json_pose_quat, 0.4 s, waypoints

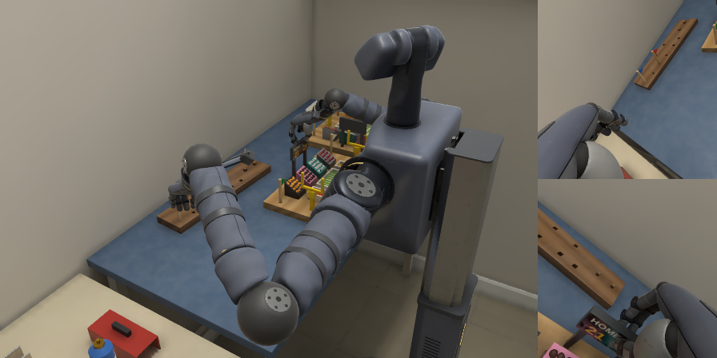R 507 -362 155, 10 1 -100, 100 0 10, 7, tips 15 35 124, 23 58 125, 6 57 125, -10 43 56, -22 42 51. L 380 329 322, 0 0 -100, -87 50 0, 96, tips 15 9 124, 21 -103 125, 4 -103 125, -12 -104 122, -27 -99 105. Base. Camera -245 1009 976, 46 -71 -53, -85 -52 -3
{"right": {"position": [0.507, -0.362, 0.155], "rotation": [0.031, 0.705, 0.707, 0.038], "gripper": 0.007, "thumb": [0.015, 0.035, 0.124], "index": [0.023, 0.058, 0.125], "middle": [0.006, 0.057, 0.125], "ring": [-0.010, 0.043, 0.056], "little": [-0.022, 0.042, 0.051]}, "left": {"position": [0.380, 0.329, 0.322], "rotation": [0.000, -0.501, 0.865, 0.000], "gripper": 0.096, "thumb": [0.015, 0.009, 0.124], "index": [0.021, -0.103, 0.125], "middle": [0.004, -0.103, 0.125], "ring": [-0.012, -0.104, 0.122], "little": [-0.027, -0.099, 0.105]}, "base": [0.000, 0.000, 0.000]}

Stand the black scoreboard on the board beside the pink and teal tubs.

{"right": {"position": [0.507, -0.361, 0.146], "gripper": 0.000, "thumb": [0.016, 0.050, 0.119], "index": [0.022, 0.050, 0.122], "middle": [0.005, 0.049, 0.121], "ring": [-0.010, 0.042, 0.056], "little": [-0.021, 0.042, 0.051]}, "left": {"thumb": [0.015, 0.010, 0.124], "ring": [-0.012, -0.103, 0.121], "little": [-0.027, -0.102, 0.104]}}
